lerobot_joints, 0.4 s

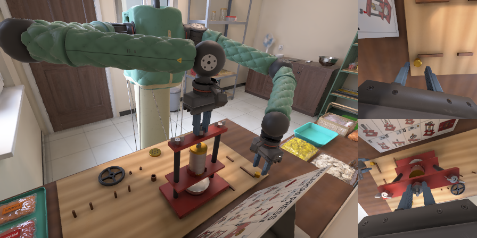R joints 94 33 -94 98 92 -87 53, 804 -68 277, 1 0 -100, 20 -98 0, 23. L joints 73 41 -87 91 76 -81 -41, 833 209 53, 0 0 -100, -100 4 0, 39. Torso joints 731. Base. Camera 1212 -307 571, -81 33 -49, 36 93 3
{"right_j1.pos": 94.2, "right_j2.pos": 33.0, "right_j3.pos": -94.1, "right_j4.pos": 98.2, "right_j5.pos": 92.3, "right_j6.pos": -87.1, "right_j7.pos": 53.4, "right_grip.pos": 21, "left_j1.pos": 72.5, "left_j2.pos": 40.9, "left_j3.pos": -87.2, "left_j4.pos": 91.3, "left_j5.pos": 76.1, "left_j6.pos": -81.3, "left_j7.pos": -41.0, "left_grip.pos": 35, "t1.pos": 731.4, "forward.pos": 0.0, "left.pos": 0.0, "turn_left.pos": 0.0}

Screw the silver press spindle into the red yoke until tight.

{"right_j1.pos": 94.5, "right_j2.pos": 32.9, "right_j3.pos": -94.7, "right_j4.pos": 97.7, "right_j5.pos": 93.3, "right_j6.pos": -87.1, "right_j7.pos": 105.7, "right_grip.pos": 0, "left_j1.pos": 72.4, "left_j2.pos": 40.9, "left_j3.pos": -87.3, "left_j4.pos": 91.3, "left_j5.pos": 76.1, "left_j6.pos": -81.2, "left_j7.pos": -41.0, "left_grip.pos": 35, "t1.pos": 732.4, "forward.pos": -0.1, "left.pos": 0.0, "turn_left.pos": 0.0}
